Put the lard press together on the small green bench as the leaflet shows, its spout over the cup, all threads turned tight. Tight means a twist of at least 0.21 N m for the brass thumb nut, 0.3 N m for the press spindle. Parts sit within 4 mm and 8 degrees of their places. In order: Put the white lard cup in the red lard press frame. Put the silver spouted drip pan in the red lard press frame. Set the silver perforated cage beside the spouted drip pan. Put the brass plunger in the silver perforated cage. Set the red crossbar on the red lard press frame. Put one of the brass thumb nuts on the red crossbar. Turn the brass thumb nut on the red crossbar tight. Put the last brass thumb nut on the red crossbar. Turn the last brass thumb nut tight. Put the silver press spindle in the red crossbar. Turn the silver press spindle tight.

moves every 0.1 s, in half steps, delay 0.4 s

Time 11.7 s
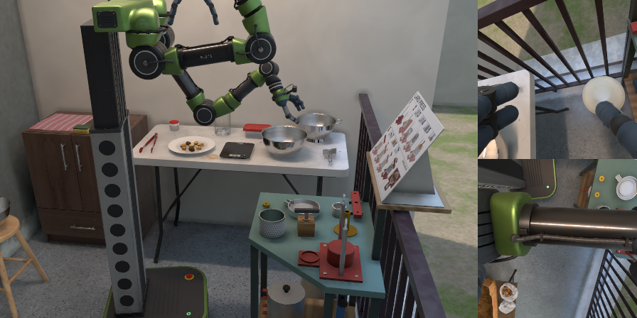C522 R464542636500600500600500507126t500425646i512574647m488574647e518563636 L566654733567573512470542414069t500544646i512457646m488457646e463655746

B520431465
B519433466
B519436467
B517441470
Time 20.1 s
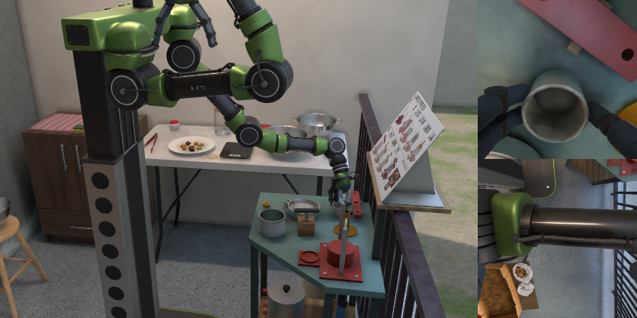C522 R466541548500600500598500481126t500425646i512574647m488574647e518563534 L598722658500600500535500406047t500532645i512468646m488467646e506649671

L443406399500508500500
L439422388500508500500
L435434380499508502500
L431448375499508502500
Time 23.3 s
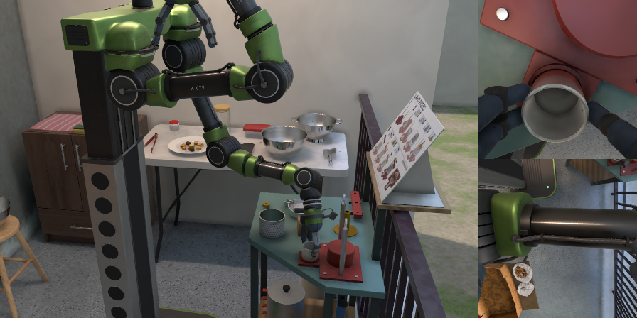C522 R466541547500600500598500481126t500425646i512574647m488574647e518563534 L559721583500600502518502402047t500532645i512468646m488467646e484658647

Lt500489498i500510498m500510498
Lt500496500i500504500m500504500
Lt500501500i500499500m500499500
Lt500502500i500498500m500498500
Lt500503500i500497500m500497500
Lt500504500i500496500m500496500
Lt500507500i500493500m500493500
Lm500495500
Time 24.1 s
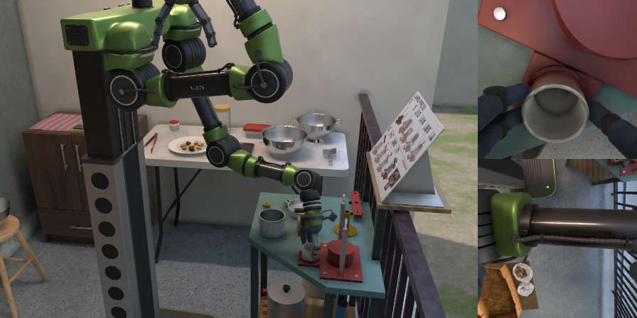C522 R466541548500600500598500481126t500425646i512574647m488574647e518563534 L559722583500600502518502402051t500534645i512467646m488466646e484658647

hold
hold
hold
hold
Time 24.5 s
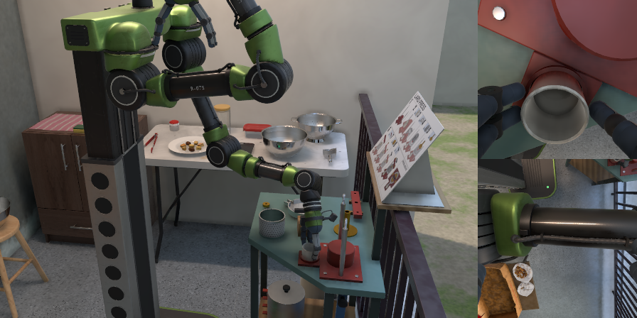C522 R466541547500600500598500481126t500425646i512574647m488574647e518563534 L559722583500600502518502402062t500540645i512461646m488460646e484658647

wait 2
L498496503
L498484503
L498464503
L500430507
L502398517500502500500
L504380541
L509378567500504500500
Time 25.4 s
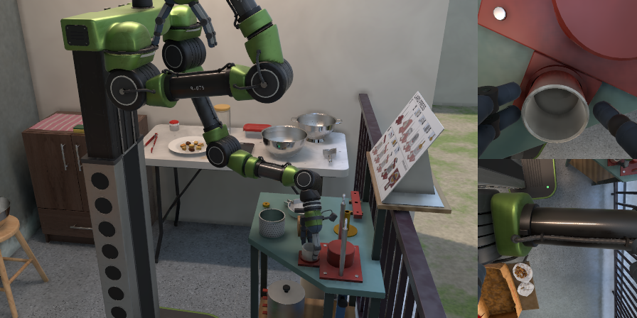C522 R466541548500600500598500481126t500425646i512574647m488574647e518563534 L559721583500600502518502402065t500541645i512459646m488459646e484658647

L513396598500504500500
L518418619500506500500
L519446637500508500500
L522468647499508502500
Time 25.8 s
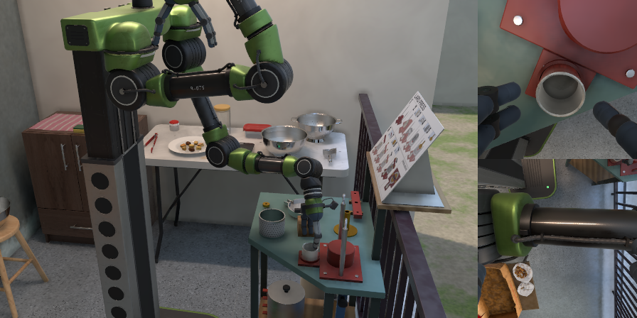C522 R466542547500600500598500481126t500425646i512574647m488574647e518563534 L560706586500600502517502401065t500541645i512459646m488459646e483659649

L522488653499508502500
L522502653500508500500
L522514653500508500500
L522522650500508500500
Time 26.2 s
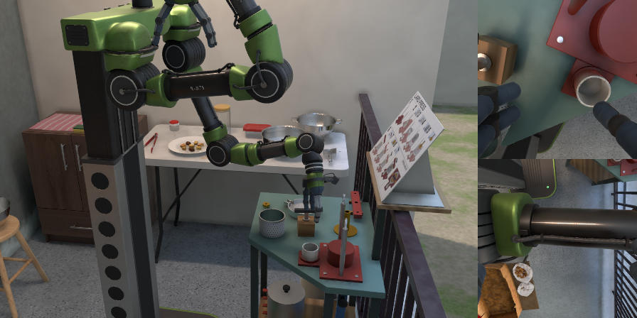C522 R466541548500600500598500481126t500425646i512574647m488574647e518563534 L563694604500600501514501401065t500541645i512459646m488459646e483660656

L522530650500508500500
L522536647500508500500
L521540644
L520540633500506500500
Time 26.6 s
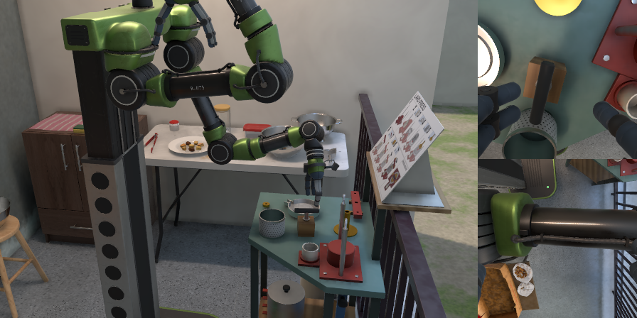C522 R466541548500600500598500481126t500425646i512574647m488574647e518563534 L567694628500600500510500400065t500541645i512459646m488459646e483661663

L516534608
L511526578502504501500
L503516545
L501506521
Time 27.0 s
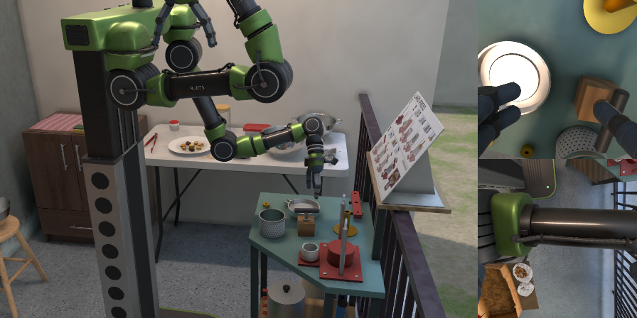C522 R466541548500600500598500481126t500425646i512574647m488574647e518563534 L570700651500600500506500400065t500541645i512459646m488459646e484661670

hold
hold
hold
hold
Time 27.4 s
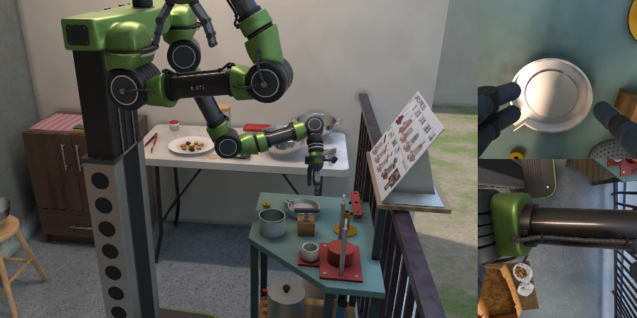C522 R466541548500600500598500481126t500425646i512574647m488574647e518563534 L572704663499600500504500400065t500541645i512459646m488459646e486660673

Lt500504501i500496501m500496501
Lt500520501i500481501m500481501
Lt500539495i500459494m500464495
Lt500552484i500452486m500449485
Lt500540483i500458482m500456481
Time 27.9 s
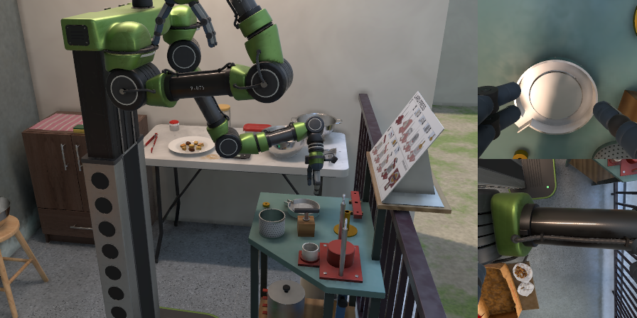C522 R466541548500600500598500481126t500425646i512574647m488574647e518563534 L572704664499600500504500400066t500542645i512459647m488459647e486660673

Lt500525485i500474485m500472485
hold
hold
hold
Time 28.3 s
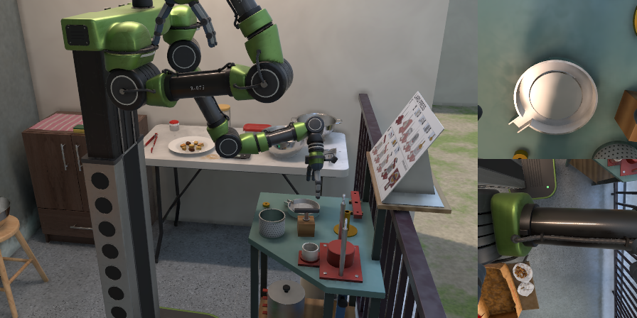C522 R466541548500600500598500481126t500425646i512574647m488574647e518563534 L572704664499600500504500400126t500592635i512410637m488409637e486660673

L490510500t500490507i500510506m500510506
L480526500t500487509i500513508m500514508
L464556498t500488509i500513509m500512508
L452580497500500497500t500490507i500511508m500511508
L452594497i500506504m500506504
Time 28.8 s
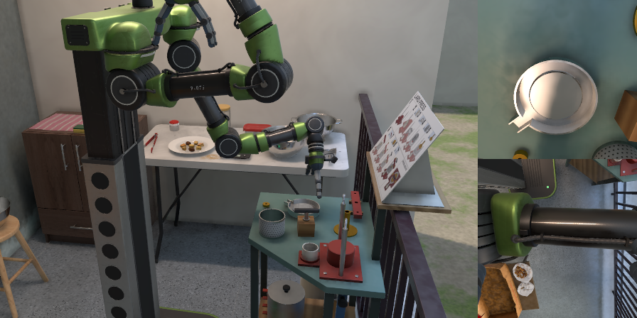C522 R466541548500600500598500481126t500425646i512574647m488574647e518563534 L572704664499600500504500400126t500600629i512400630m488400630e486660673

L460594497t500494504i500507504m500507505
L476578499t500496502m500504502
L486558499500498500500t500492504i500507504m500507504
L494534501t500497502i500501501m500503502
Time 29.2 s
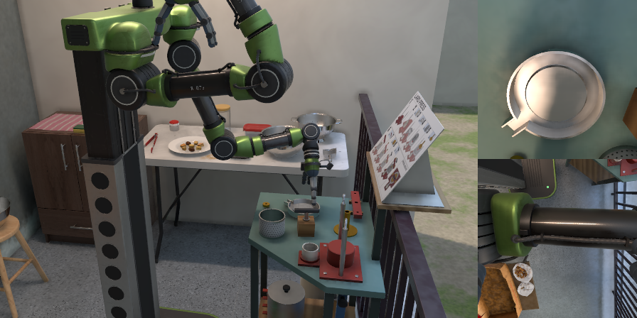C522 R466541548500600500598500481126t500425646i512574647m488574647e518563534 L566715663500600500504500400126t500586639i512415640m488414640e480663672

Lt500493503i500504502m500506503
Lt500503498i500499499m500499499
Li500499499
Lt500505498
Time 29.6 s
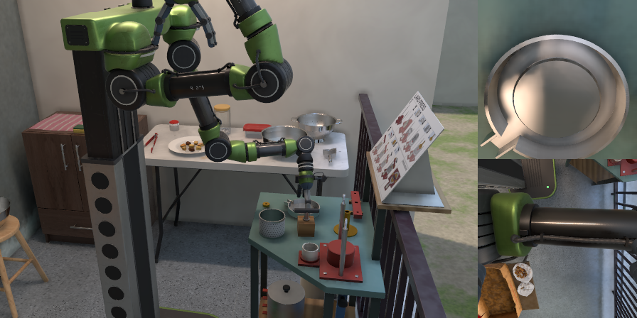C522 R466541548500600500598500481126t500425646i512574647m488574647e518563534 L564726663500600500504500400126t500579643i512420643m488420643e477663672

hold
L498498499500504500500
L498498499500512500500
L498498499500516500500
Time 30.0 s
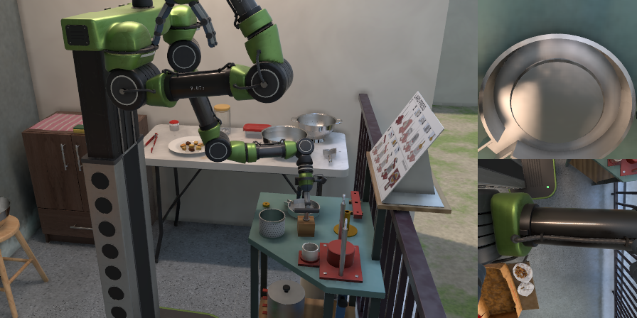C522 R466541548500600500598500481126t500425646i512574647m488574647e518563534 L563726663500600500505500400126t500582641i512420643m488419642e477663672

hold
hold
hold
hold
Lt500494503i500502502m500503502
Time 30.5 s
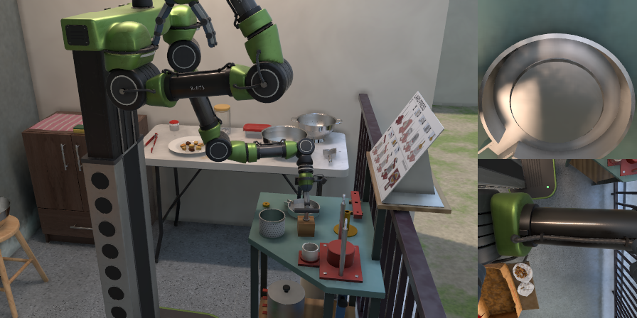C522 R466541548500600500598500481126t500425646i512574647m488574647e518563534 L563726663500600500499500400126t500582641i512419642m488419642e478663672

Li500503502
Lt500494503i500504502m500504502
Lt500496502i500505503m500504502
Lt500496501m500504502
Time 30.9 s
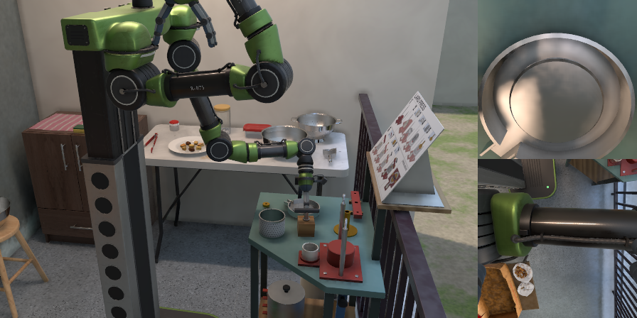C522 R466541548500600500598500481126t500425646i512574647m488574647e518563534 L563726663500600500497500400126t500581642i512419643m488419643e478663672

L497498500t500494501i500504502m500503502
Li500506501m500503502
Lt500501500m500507501
Lt500502500i500501500m500504500
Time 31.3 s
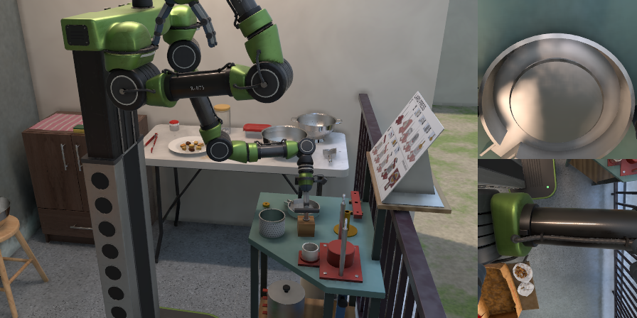C522 R466541548500600500598500481126t500425646i512574647m488574647e518563534 L564726663500600500497500400126t500575645i512424646m488424645e478663672

Lt500498500i500501500m500500501
Lt500484504i500509503m500505503
Lt500474505i500518505m500517505
L498496499t500468504i500526505m500526505
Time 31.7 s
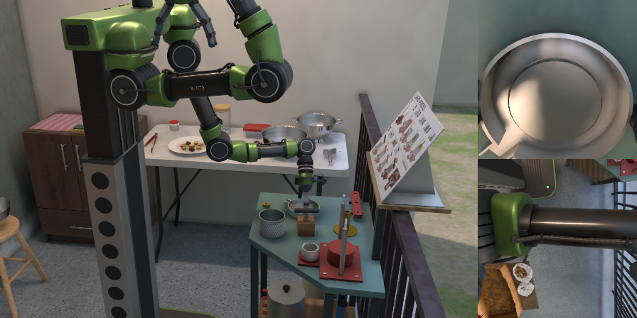C522 R466541548500600500598500481126t500425646i512574647m488574647e518563534 L563726663500600500497500400126t500574645i512429646m488429646e478663672

L497484500i500526505m500525505
L498466499t500470504i500527505m500525505
L501434496
L501404488500498500500
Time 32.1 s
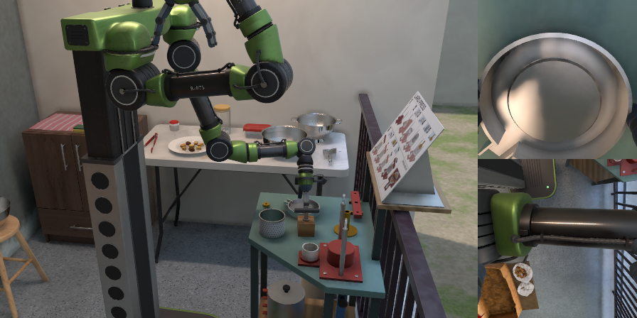C522 R466541548500600500598500481126t500425646i512574647m488574647e518563534 L563726663500600500497500400122t500568646i512429647m488429647e478663672

L505378474500494500500
L507366458500490500500
L513364440500486500500
L516368426500484500500
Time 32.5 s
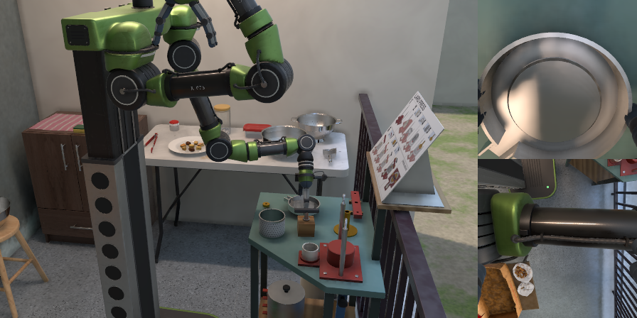C522 R466541548500600500598500481126t500425646i512574647m488574647e518563534 L564719662500600500498500400122t500568646i512430647m488429647e477663672

L519376412500480500500
L521384403500478500500
L524392393498476499500
L524400385498476499500
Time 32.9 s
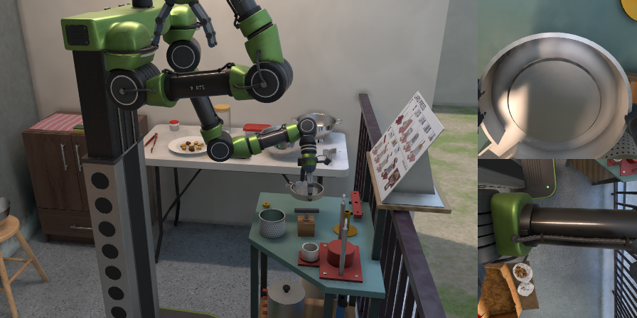C522 R466541548500600500598500481126t500425646i512574647m488574647e518563534 L566698655500600500504500400122t500568646i512430647m488429647e480662670

L526408379498474499500
L527414375499472502500
L529422372499472502500
L529428369500472500500
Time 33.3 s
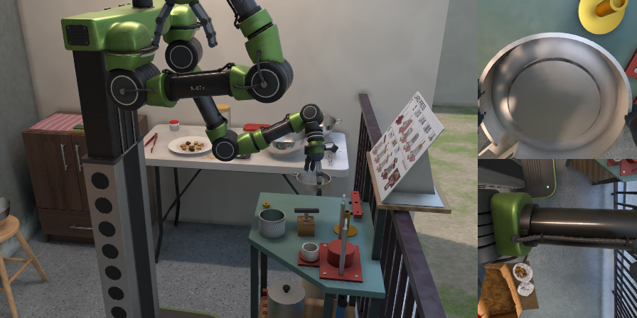C522 R466541548500600500598500481126t500425646i512574647m488574647e518563534 L569681639501600500516500401122t500568646i512430647m488429647e487660665

L530436365498470499500
L530444362498470499500
L530456357498468499500
L532468359498468499500
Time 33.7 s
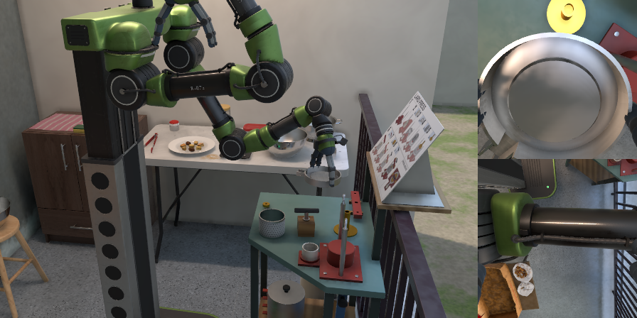C522 R466541548500600500598500481126t500425646i512574647m488574647e518563534 L574669619500600500531501405122t500568646i512430647m488429647e496654656

L531488363500470497500
L529508376500472497500
L520526410500480497500
L511534446498488499500
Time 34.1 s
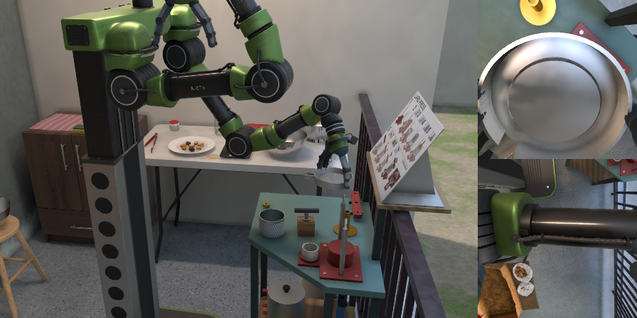C522 R466541548500600500598500481126t500425646i512574647m488574647e518563534 L579662597499600500547501412122t500568646i512430647m488429647e503647644

L504528478
hold
hold
hold
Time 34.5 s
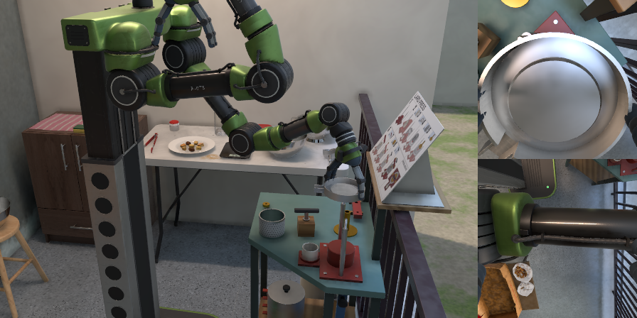C522 R466542547500600500598500481126t500425646i512574647m488574647e518563534 L584664580500600500558500418122t500568646i512430647m488429647e505642636

hold
hold
hold
hold
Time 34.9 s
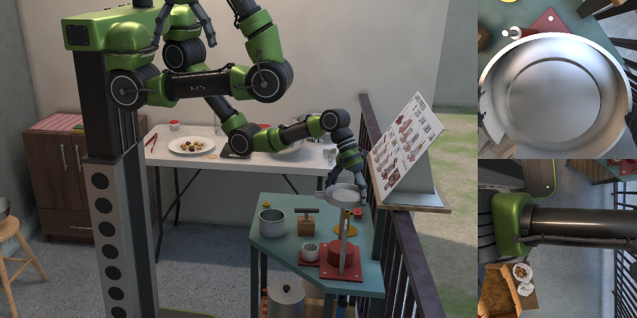C522 R466541548500600500598500481126t500425646i512574647m488574647e518563534 L584667579500600500558500419122t500568646i512430647m488429647e504642636

L496496505
hold
hold
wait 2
L502512501
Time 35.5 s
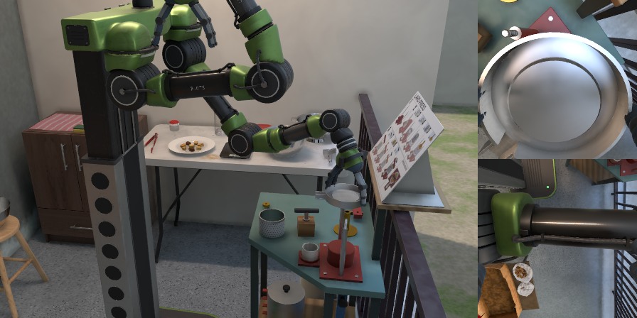C522 R466541547500600500598500481126t500425646i512574647m488574647e518563534 L584667579500600500558500419122t500568646i512430647m488429647e504642636

L503530500501500498500
L503566500
L500600500
L499628502
L496642502
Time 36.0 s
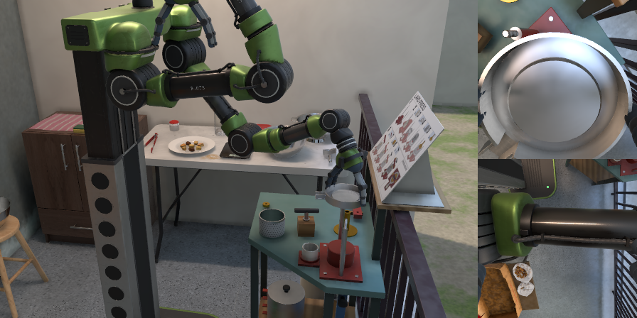C522 R466541547500600500598500481126t500425646i512574647m488574647e518563534 L584668579500600500558500419122t500568646i512430647m488429647e504642636

L498638503
L498628503
L498606503
L498582503
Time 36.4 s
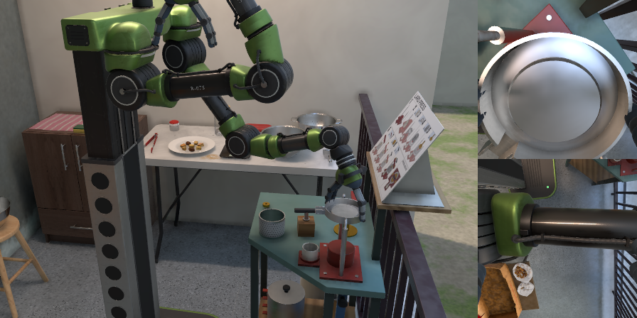C522 R466542547500600500598500481126t500425646i512574647m488574647e518563534 L585686579501600501558500418122t500568646i512430647m488429647e501645638

L496560502
L496544502
L497532500
L499522502
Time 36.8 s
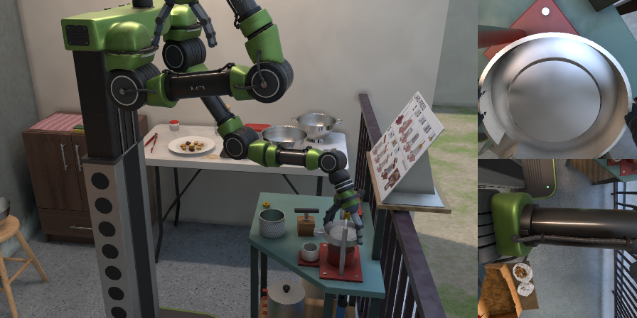C522 R466541547500600500598500481126t500425646i512574647m488574647e518563534 L585705579501600501558500419122t500568646i512430647m488429647e500647638

hold
hold
hold
hold
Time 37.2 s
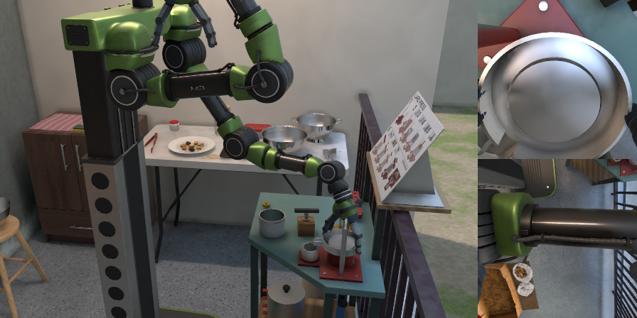C522 R466541547500600500598500481126t500425646i512574647m488574647e518563534 L584712579501600500558500419122t500568646i512430647m488429647e500646638

L498500503t500485503i500514503m500512503
Lt500499500i500500501m500500501
Lt500501500i500498500m500499500
Lt500502500i500497500m500498499
Lt500503501i500498500m500498499
Lt500508499i500495498m500494497
Lt500508498m500494497
Lt500505498i500497499m500497499
Lt500501499i500499499
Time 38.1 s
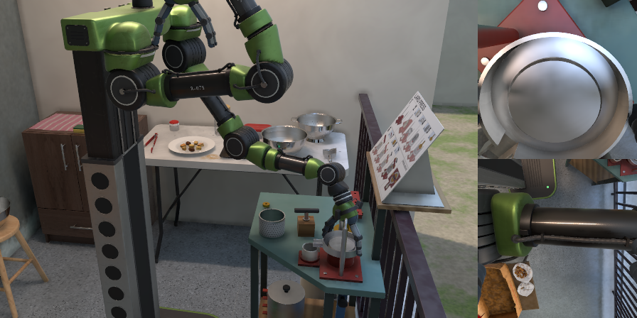C522 R466542547500600500598500481126t500425646i512574647m488574647e518563534 L584712579501600501558500419126t500572645i512426646m488426646e500646638

hold
hold
Lm500501500
hold
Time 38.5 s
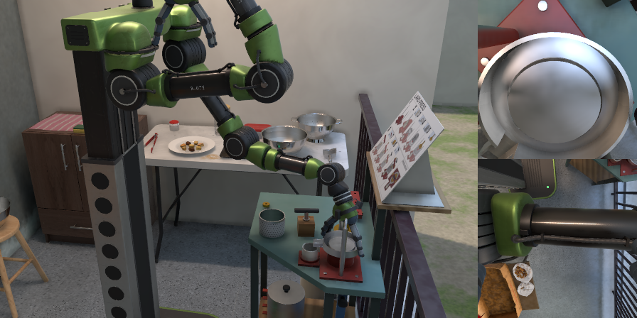C522 R466541547500600500598500481126t500425646i512574647m488574647e518563534 L584712579501600500558500419126t500579643i512422644m488421644e500646638

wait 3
L499490502
L499476502
L499450502
L498422503
L485406514500504500500
L466410532500512500500
L441430558499520502500
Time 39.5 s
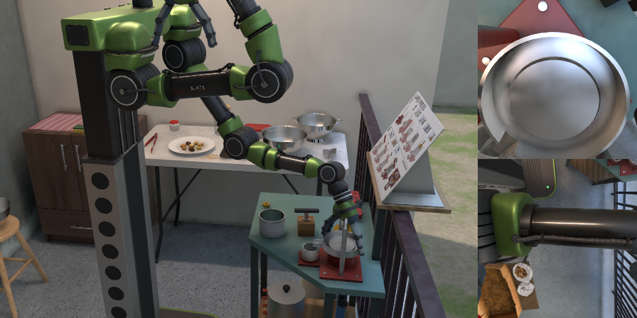C522 R466542547500600500598500481126t500425646i512574647m488574647e518563534 L585710579501600500558500419126t500579643i512422644m488422644e500647638

L418454581499528502500
L402476599500534503500
L392492606502538501500
L389506609502540501500
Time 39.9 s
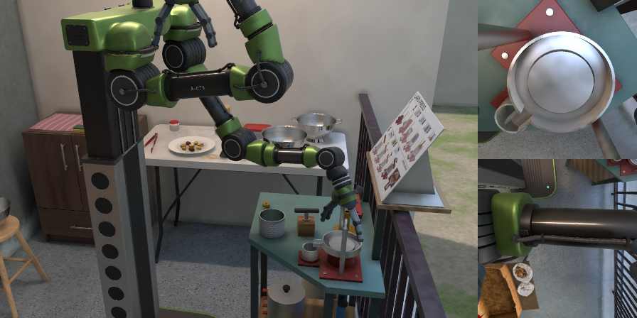C522 R466542547500600500598500481126t500425646i512574647m488574647e518563534 L581696582501600500554499416126t500579643i512422644m488422644e496650641

L389514609500540500500
L389520609500540503500
L391524608500540503500
L392528606500538503500
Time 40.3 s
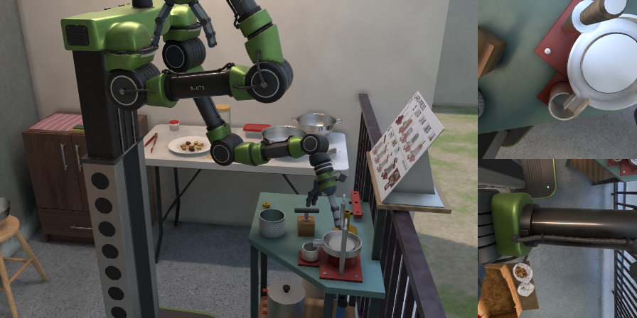C522 R466541548500600500598500481126t500425646i512574647m488574647e518563534 L566693598501600500537499407126t500579643i512422644m488422644e483659652

L395530601500538503500
L408528588500532503500
L428522568502526501500
L453514545500516500500
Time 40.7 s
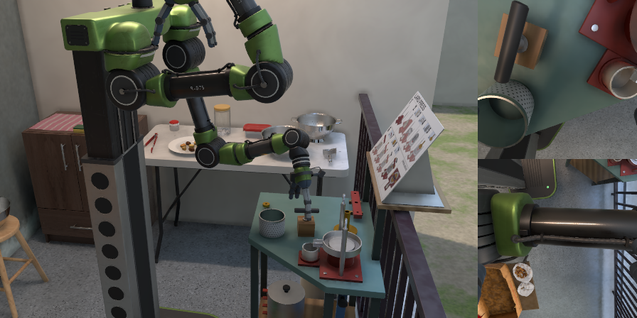C522 R466541548500600500598500481126t500425646i512574647m488574647e518563534 L549697614501600500517499401126t500579643i512422644m488422644e468665662

L475508523
hold
hold
hold
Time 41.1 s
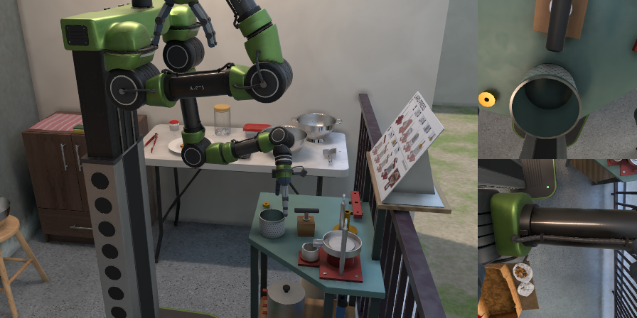C522 R466541548500600500598500481126t500425646i512574647m488574647e518563534 L536701626500600500502500400126t500579643i512422644m488422644e456667668

hold
L492506501t500495502i500504502m500504502
L484516501502500501500t500487502i500511502m500511502
L470534500i500511502m500511502
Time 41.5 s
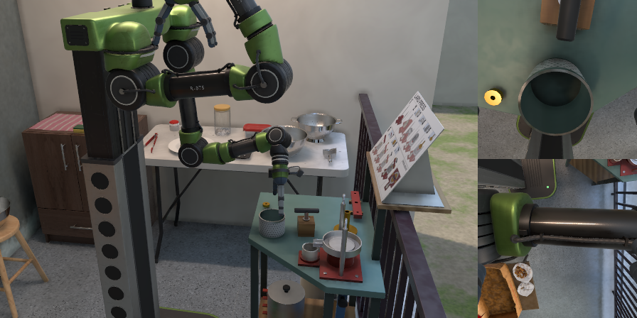C522 R466541548500600500598500481126t500425646i512574647m488574647e518563534 L535701628500600499500499400126t500579643i512422644m488422644e454667668

L461550498t500494500i500507501m500507501
L466562499t500496500i500505500m500505500
L474562501t500497501i500503501m500503501
L486554502t500487502i500510502m500510502
L494540501t500497501i500503501m500502501
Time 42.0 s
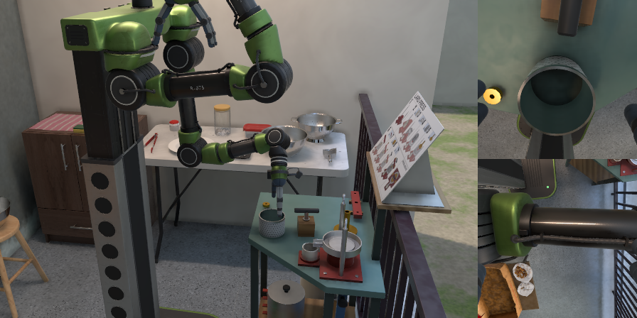C522 R466541548500600500598500481126t500425646i512574647m488574647e518563534 L533704628500600500500500400118t500567646i512432647m488433647e451667669

L497524500t500490501i500508501m500508501
Lt500505499i500497499m500497499
Lt500505498
Lt500507498
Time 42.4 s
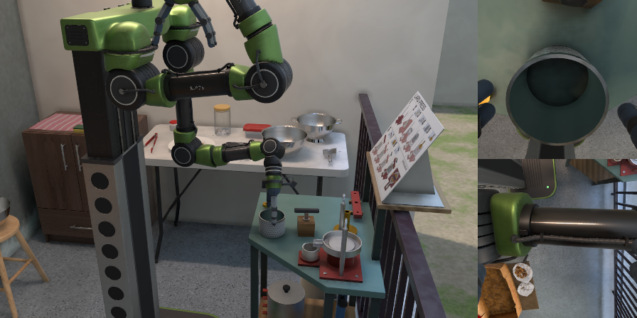C522 R466541548500600500598500481126t500425646i512574647m488574647e518563534 L529714627499600500500500400104t500560647i512439648m488439648e447667670

Li500498499m500498499
hold
hold
hold
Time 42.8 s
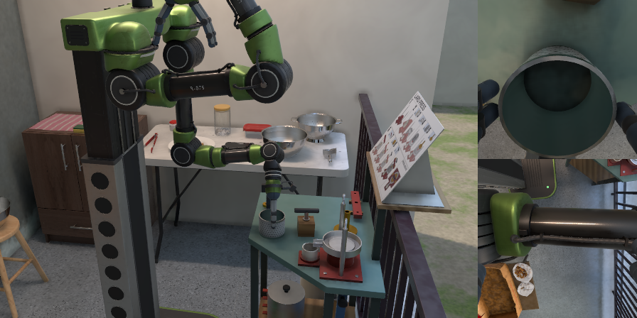C522 R466541548500600500598500481126t500425646i512574647m488574647e518563534 L529716627499600500500500400107t500562646i512438647m488438647e447667670

L500500500
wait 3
Lt500495500i500504500m500504500
Lt500494500i500505500
Lt500494500i500505500m500505500
Lt500494500i500505500m500505500
Lt500494500i500505500m500505500
